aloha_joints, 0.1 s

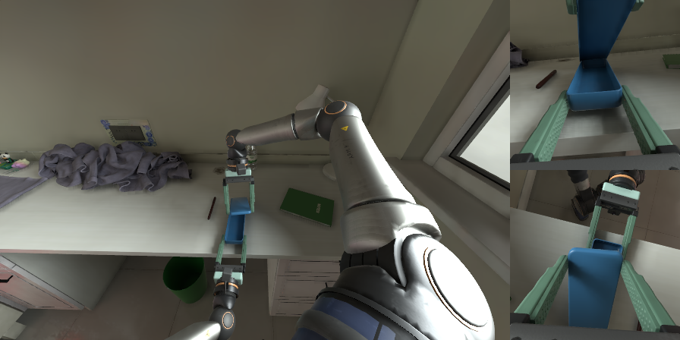R joints -63 132 43 83 134 -80 54, 420 -294 131, -32 26 -91, 59 80 2, 70. L joints 49 -11 -118 66 -56 -56 -54, 410 -250 18, 70 -72 0, -72 -70 0, 64. Torso joints 312. Camera 104 -61 569, 59 -56 -58, -69 -72 0
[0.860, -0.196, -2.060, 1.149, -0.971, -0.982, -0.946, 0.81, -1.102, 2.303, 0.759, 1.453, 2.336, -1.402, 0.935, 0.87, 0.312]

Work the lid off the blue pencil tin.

[0.864, -0.191, -2.060, 1.153, -0.971, -0.978, -0.939, 0.68, -1.063, 2.282, 0.745, 1.461, 2.294, -1.463, 0.861, 0.75, 0.312]
